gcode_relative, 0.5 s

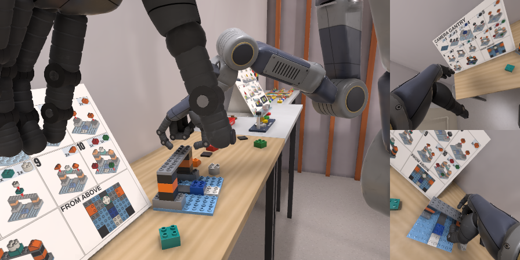R 411 -65 110, -1 0 -100, 99 -11 -1, 28, tips 16 22 107, 14 86 112, 6 43 74, -10 40 66, -21 39 59. L 351 311 259, 0 0 -100, -100 0 0, 96, tips 15 12 123, 21 -106 124, 4 -106 125, -13 -107 122, -28 -104 102. Base. Camera 275 452 296, 21 -94 -26, -98 -20 -5

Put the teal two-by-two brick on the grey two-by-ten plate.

T1 G91 G1 X-1.1 Y-0.4 Z23.6 A0.0 B0.0 C0.0 S27.2
T1 M100 (thumb) 0.2 -0.6 -1.0
T1 M100 (index) 1.7 -12.1 -2.2
T2 G91 G1 X-1.3 Y0.3 Z0.4
